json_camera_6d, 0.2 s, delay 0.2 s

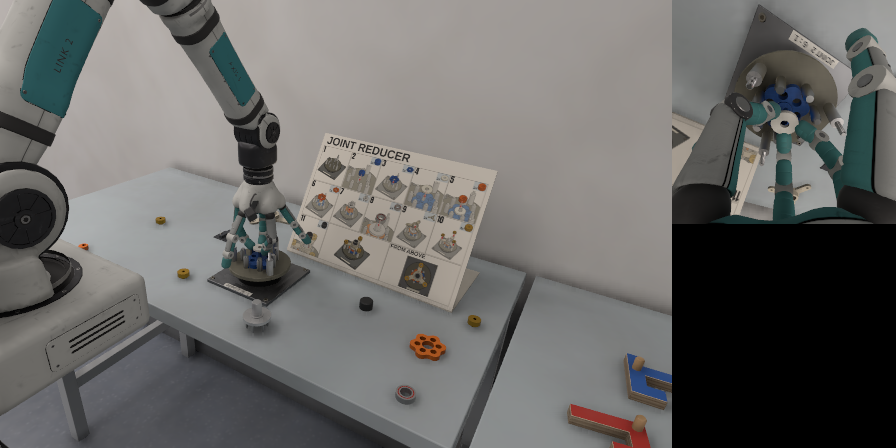R -161 46 1003, -5 90 43, -58 -38 72, 24, tips 0 -19 145, 90 -30 145, 12 17 145, -12 16 146, -97 -31 142. Base. Camera 565, 5 -90 -43
{"arm": {"position": [-0.161, 0.046, 1.003], "rotation": [-0.814, 0.217, -0.539, -0.580, -0.375, 0.723], "gripper": 0.024, "thumb": [0.000, -0.019, 0.145], "index": [0.090, -0.030, 0.145], "middle": [0.012, 0.017, 0.145], "ring": [-0.012, 0.016, 0.146], "little": [-0.097, -0.031, 0.142]}, "base": [0.000, 0.000, 0.000]}

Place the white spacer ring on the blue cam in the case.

{"arm": {"position": [-0.162, 0.052, 1.007], "rotation": [-0.814, 0.216, -0.540, -0.580, -0.376, 0.723], "gripper": 0.009, "thumb": [0.000, -0.003, 0.136], "index": [0.090, -0.030, 0.145], "middle": [0.005, 0.005, 0.138], "ring": [-0.004, 0.004, 0.139], "little": [-0.099, -0.032, 0.140]}, "base": [0.000, 0.000, 0.000]}
